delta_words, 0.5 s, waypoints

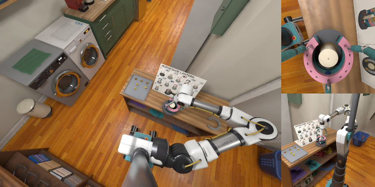R 294 901 297, 0 100 0, 92 0 38, 122, tips 0 -67 199, 59 34 199, -58 34 200. Base. Camera 1014, 0 91 42, 100 1 0

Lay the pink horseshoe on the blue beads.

R down 1 near 1 tipaway 0 open 2t500498500i502500500m499500501 B500500500
